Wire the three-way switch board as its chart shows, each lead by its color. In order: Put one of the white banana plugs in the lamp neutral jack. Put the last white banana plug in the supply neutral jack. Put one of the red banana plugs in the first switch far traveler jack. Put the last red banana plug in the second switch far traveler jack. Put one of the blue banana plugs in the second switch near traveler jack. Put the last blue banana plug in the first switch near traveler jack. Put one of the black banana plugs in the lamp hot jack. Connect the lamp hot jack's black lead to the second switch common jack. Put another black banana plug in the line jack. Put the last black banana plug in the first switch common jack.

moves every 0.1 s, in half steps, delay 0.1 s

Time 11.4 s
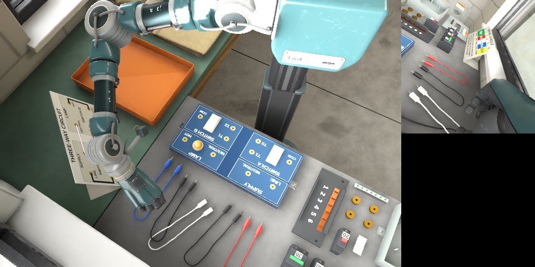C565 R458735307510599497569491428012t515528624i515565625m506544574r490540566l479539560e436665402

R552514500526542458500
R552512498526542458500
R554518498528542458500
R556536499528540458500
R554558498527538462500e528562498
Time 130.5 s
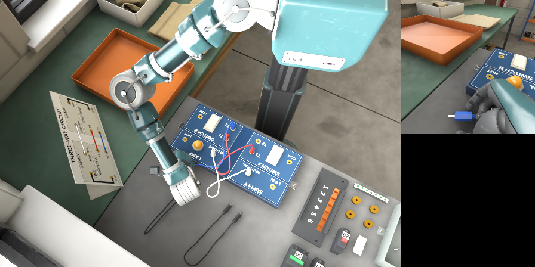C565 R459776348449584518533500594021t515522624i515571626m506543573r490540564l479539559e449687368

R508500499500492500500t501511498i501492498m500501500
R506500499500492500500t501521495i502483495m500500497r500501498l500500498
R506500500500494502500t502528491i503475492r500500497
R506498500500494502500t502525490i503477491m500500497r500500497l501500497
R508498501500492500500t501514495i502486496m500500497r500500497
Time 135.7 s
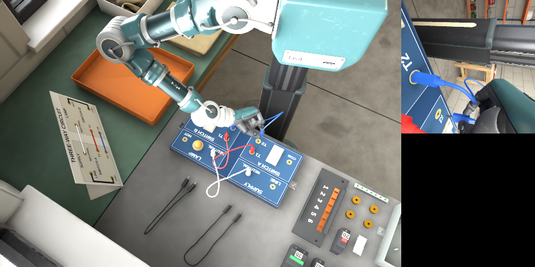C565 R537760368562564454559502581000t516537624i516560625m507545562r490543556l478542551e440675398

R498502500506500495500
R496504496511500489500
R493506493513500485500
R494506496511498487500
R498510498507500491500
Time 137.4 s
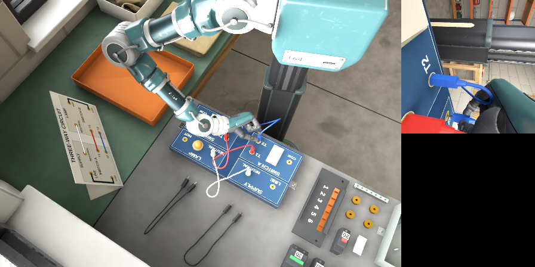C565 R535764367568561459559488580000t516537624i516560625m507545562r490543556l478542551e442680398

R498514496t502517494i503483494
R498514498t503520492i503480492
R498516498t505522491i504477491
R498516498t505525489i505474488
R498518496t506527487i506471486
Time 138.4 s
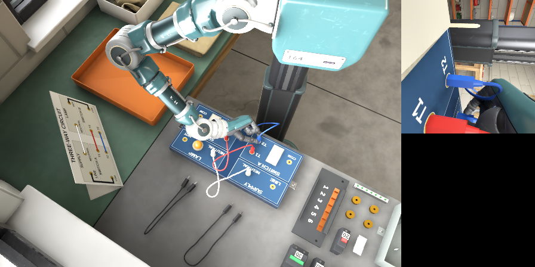C565 R535769367569561460558487580000t511541622i515562625m507545563r490543556l478542551e444683397

hold
hold
R500502498
R502498500
R502496500
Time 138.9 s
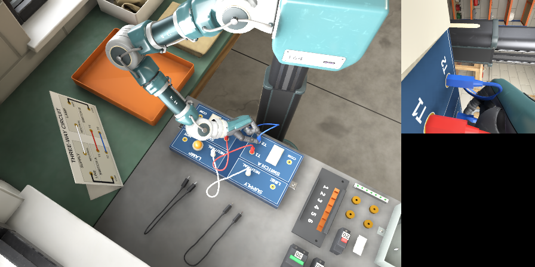C565 R535768367569561460558487580000t511541622i515562625m507545563r490543556l478542551e444682397

R502496498t505519492i504477491
R502496498t501507498i501492498
Rt499500500i500501500
Rt499499500i500501500
Rt500499499i500501499
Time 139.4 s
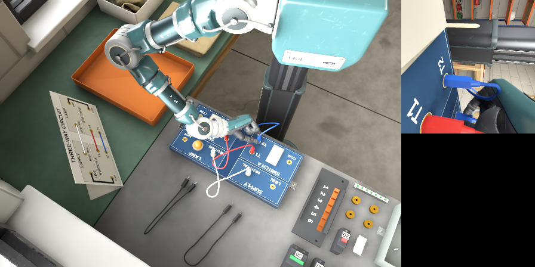C565 R535768367568561460558488580000t512539623i515563626m507545563r490543556l478542551e443682398

Rt500498499i500501499
Rt500496500i500502500
Rt500497500i500502500
R500500502t500494501i500504500m500500502r500499501l500499501
R496498506t502491501m500499505r500499502
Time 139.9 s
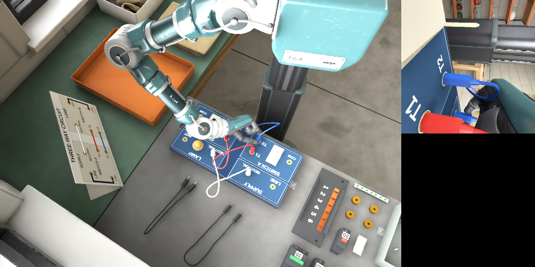C565 R535768367568561459559488580005t511536622i515566625m507545563r490543556l478542551e443682398

R489496509t503492501i500501500m500500506r500498506l501498505
R481490514t503494501m500500506r500499504l501499503
R472480520t502497501m499500506r500497504l501499506
R468466521m499499504r500499505l500499504
R470456520m500499503l500499504
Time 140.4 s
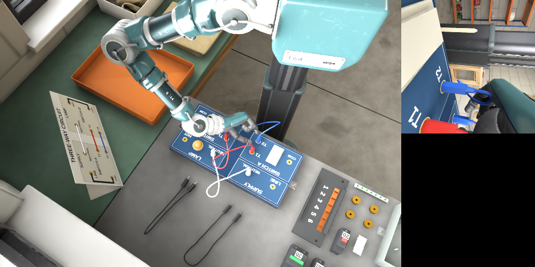C565 R531765369568561459559488580015t514526624i515568625m507544571r490541561l479540555e441678400

R481454514m500500502r500501503l500500502
R491458509
R498474504r500500501
hold
hold
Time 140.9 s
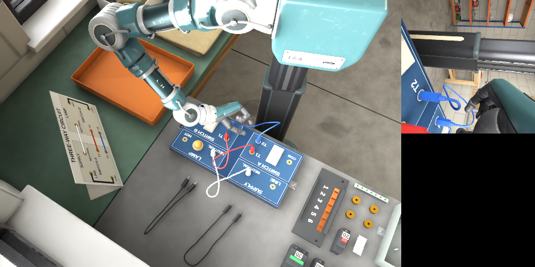C565 R526755373568561459559488580015t515526624i515568625m506544574r490540566l478539559e437667402

hold
hold
R500478498t500497500i499503500
R496452496502504504500t500491500i499508500
R485430489509516513500t500486500i500514500
R476422480516528521500t500484500i500516500
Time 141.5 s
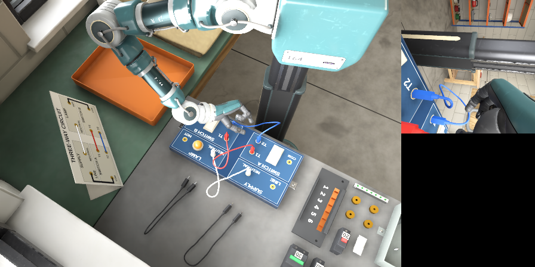C565 R525751372567562459559488580020t515523624i515571625m506544574r490540566l478539559e436663403

R460424469522538526500
R449432460528544528500
R440446453532548529500
R436460447536548527500
R440474447538548523500
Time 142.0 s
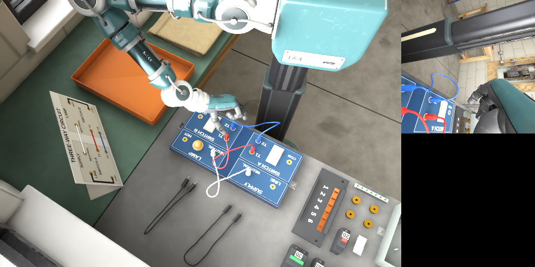C565 R512734363536582456584491554043t514507624i515587625m506544574r490540566l478539559e433638405

R446484449541548519500
R450494452543548516500
R448502450543548514500
R444512447545548510500
R438522445546548506500
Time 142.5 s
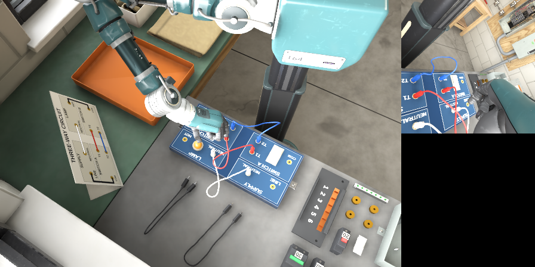C565 R496731351508598480599495512044t514507624i515587625m506544574r490540566l478539559e433634405

R433532442546546500500
R429542440547546496500
R427558438545546492500
R427572438543544490500
R434584446537538489500
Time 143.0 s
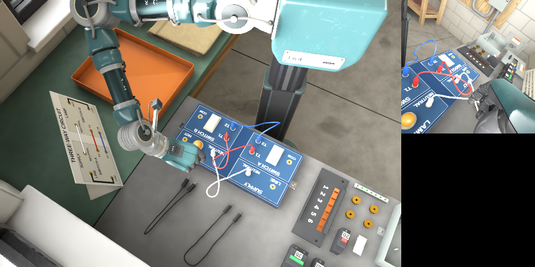C565 R478740338508598518595497470044t514507624i515587625m506544574r490540566l478539559e433652400

R446588455529530490500
R462584471516518495500e524572452
R475576482
R487562491
R496550496
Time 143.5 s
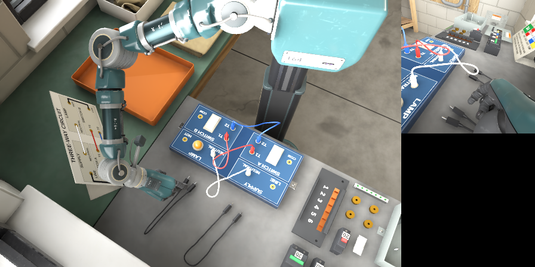C565 R466761328522591535586499449044t514507624i515587625m506544574r490540566l478539559e439674388

R500528500
hold
R500500502500500500500
hold
hold
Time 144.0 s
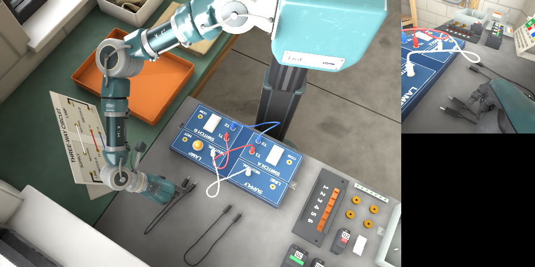C565 R465768328521591535586500449044t514507624i515587625m506544574r490540566l478539559e441678385

hold
R509508513
R512516523
R515522531
R514522529
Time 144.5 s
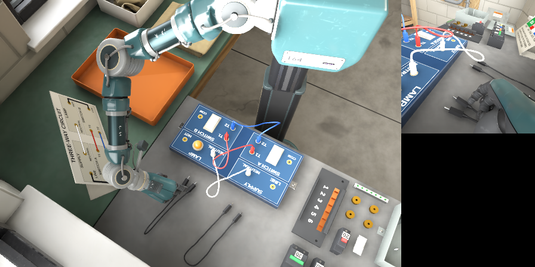C565 R466770331522591535586499449044t514507624i515587625m506544574r490540566l478539559e441679386

R512528523
R505528516
R489520515
R476508518
R468500521
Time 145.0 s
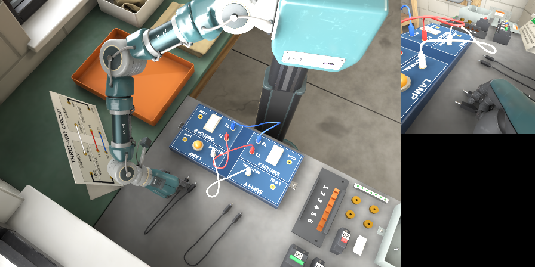C565 R466776336522591535586499449044t514507624i515588625m506544574r490540566l478539559e442681388

R468500521
R470500520
R477496516t500503500i500497500
R485480513t500509500i500491500
R498464506t500512500i500488500
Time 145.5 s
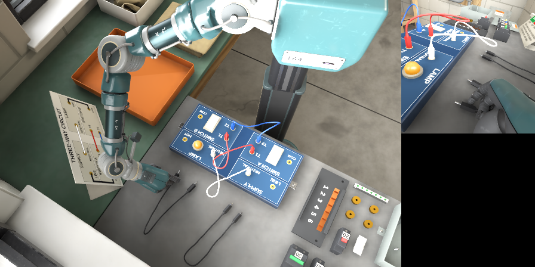C565 R458776340522591535586499449042t515508624i515586625m506544574r490540566l478539559e441679390

R507466491t500511500i500488500
R514478477t500509500i500489500
R517486467t500507500i500495500
R517486465t500502500i500496500
R515486467t500499500
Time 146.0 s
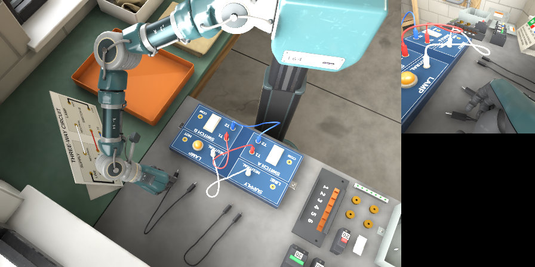C565 R460770336522591535586499449019t515523625i515571625m506544574r490540566l478539559e440676390

R512488471t501506498i501490498m500500499r500500499l501500499
R509492483t501502500i500499500m500500501r500501500l501500500
Rt501508499i501493499m500500499r500500499
Rt500498501i499504501m500500501r500500501
hold
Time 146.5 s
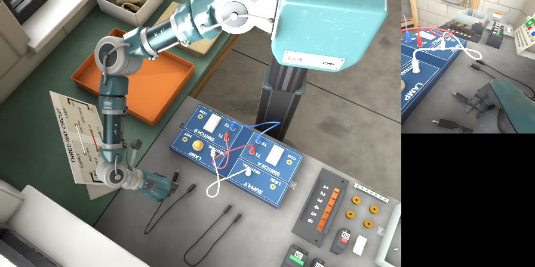C565 R462768330522591535586499449011t515528624i516565625m506544574r490540566l479539559e440677387

hold
hold
Ri500501500
R502498502
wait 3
Rt500499500i500502500
Rt500492502i499511502
Rt500479501i499523501
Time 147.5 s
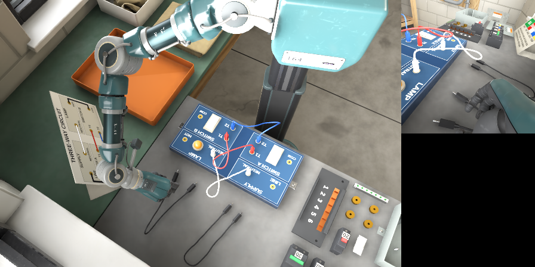C565 R461768331522591535586499449018t515524625i515570626m506544575r490540566l479539559e440677387

Rt500471499i500531498
Rt500473497
Rt500482497i501514497
hold
hold
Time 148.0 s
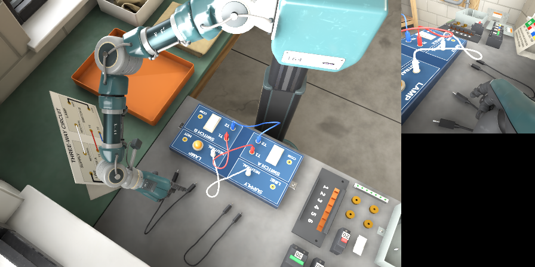C565 R461768331522591535586499449069t515490623i515604624m506544575r490540566l479539559e440677387

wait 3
R504498502t500502501i500498501
R504494504496494502500t500511502i500489502
R503490506494486503500t500515501i500484499
R505496506492480505500t500514499i500486497
R507508509492478505500t500509494i500490490
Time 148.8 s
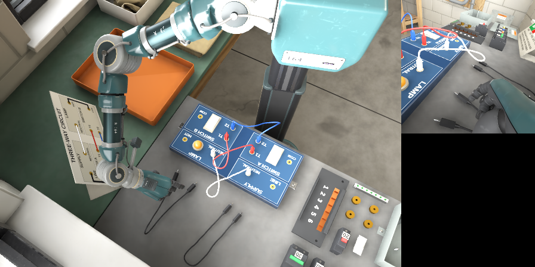C565 R462767331518592534589499454052t515500625i515591625m506544575r490540566l479539559e440677387

R507522511494482503500t500509488i500489484
R507524509496488502500t501510484i501489486
R505516506t501510487i501490492
R504506504t501512493i501490498
Rt501511498i501495500
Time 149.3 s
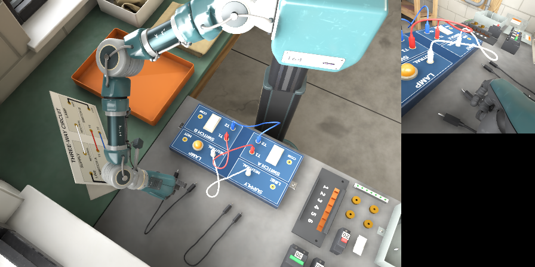C565 R462771333513594532594499465028t516516608i516574608m506544575r490540566l479539559e441679386

Rt501510499i501495500
Rt500502500i500499500m500500499
Rt500501499i501493498m500500498r500500498l500500499
Rt500497500i500497500m500500499r500500499l500499500
Rt500502500
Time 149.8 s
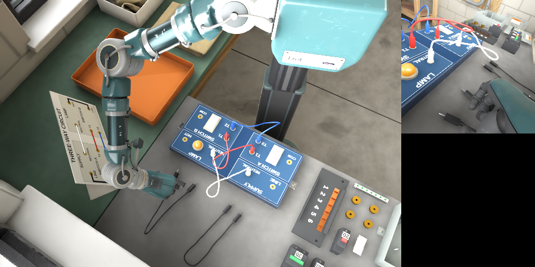C565 R462771333513594532594499465014t517525606i518566607m506544573r490540566l479539559e441679386

Rt500504499i500497499
R507506511502500500500t500501500i500501500m500500501r500500501
R512516519t500502499i500498499l500501500
R514526521502500500500t501500500i500502501
R511530515
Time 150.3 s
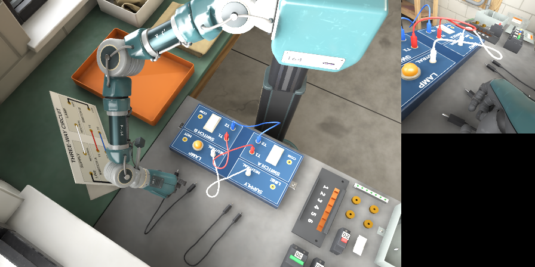C565 R464773335513594533594500465011t517528606i518565607m506543574r490540566l479539559e441679387

R505530506
R504528502t500500501
R502524500
R502520500
hold
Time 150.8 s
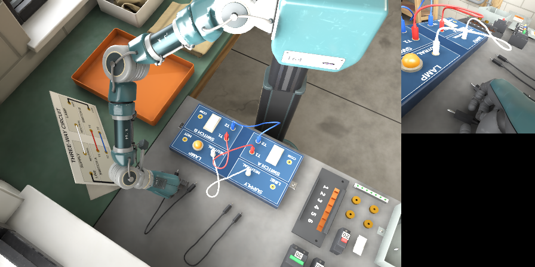C565 R464781336513593533594500465012t518528607i518566608m506543574r490540566l479539559e444683385

hold
R504502502t499502500i500498500
Rt499505500i500495500
hold
Ri500495500
Ri500495500
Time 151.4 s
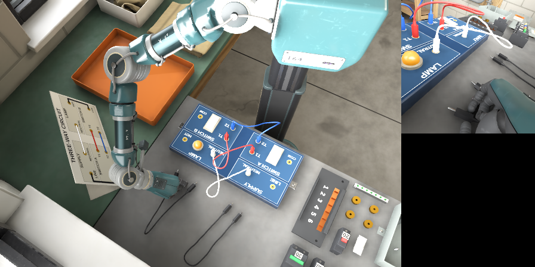C565 R464781336513593533594500465006t518532606i518562608m506543574r490540566l479539559e444684385

hold
Rt499499500i500498499
Rt500507497i501493496m500500498r500500498l500500498
R502502502t501514493i503487492m500500497r500500497
Rt501516492i503485491m500500497l501500497
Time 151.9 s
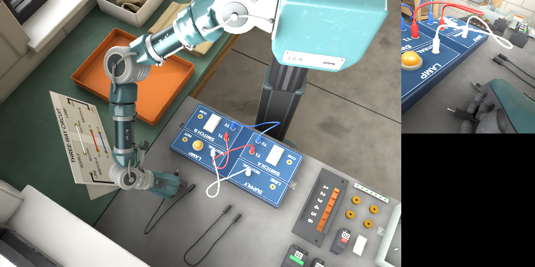C565 R464781336513593533594500465003t518533605i518559607m506543574r490540566l479539559e444684385

Rt502516492i503484491m500500497r500500497
Rt502517491m500500497r500500497l501501498
Ri502485492m500500497r500500497l500500498
Rm500500497r500500497l500500498
hold
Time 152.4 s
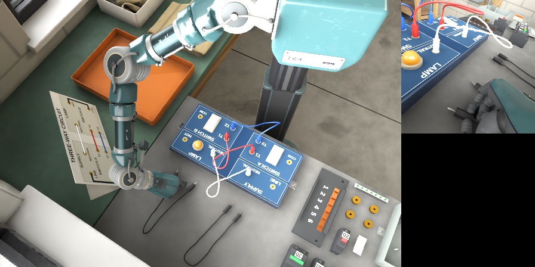C565 R464781336513593533594500465000t518535605i519557607m506544569r490540561l479540555e444684385

Rm500500497r500501497l500501498
hold
Rm500500497l500501498
Rm500501498r499501498l500501498
hold
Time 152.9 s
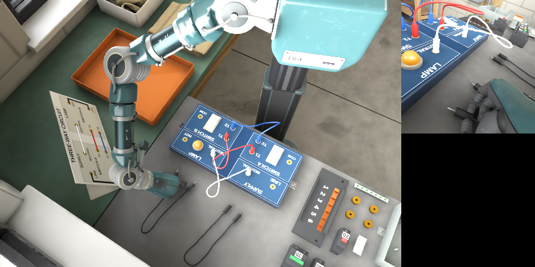C565 R464781336513593533594500465000t518535605i519557607m506544565r491541558l479541552e444684385

hold
Rm500501499r500502499
hold
hold
hold
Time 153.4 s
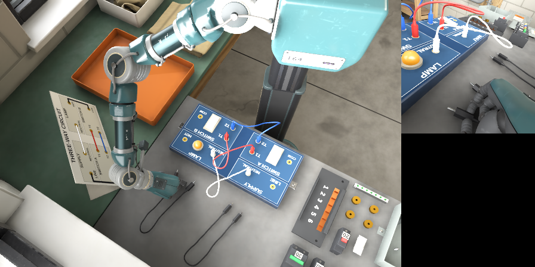C565 R464781336513593533594500465001t518535605i519557607m506545563r490543556l478542551e444684385

hold
hold
R504482502
R505460506t502519488i503483490
R503434510t502517489i503484491
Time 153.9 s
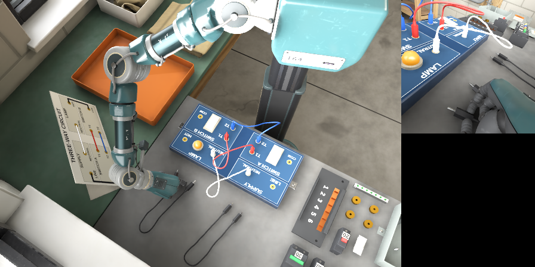C565 R464781336513593533594500465001t518535606i519557607m506545563r490543556l478542551e444684385

R504416518498500502500t502513492i502488494m500500499
R507400531481502508500t501509495i501491497r500501499l500501499
R512392543463504513500
R518400552448504518500t502512493i501489495
R522418552442504519500t502514492i501487493m500500501l500499501
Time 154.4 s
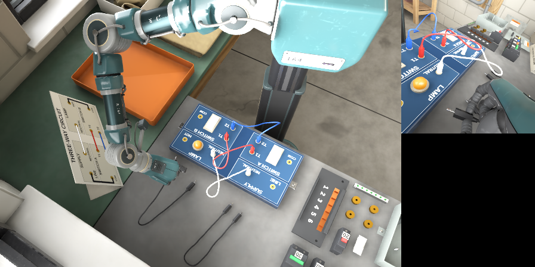C565 R465760341508597521593501464002t518535606i520557608m506545562r490544555l478542550e435661398

R519444542450504518500t502516490i501485490r499500501
R509464533460504517500t503518489i499484489e506412523
R508476527465504513500i499485490
R506480525465504513500t503513493i500489494m500500499r500500499l500501499
R508486527469502513500t502509495i500493497
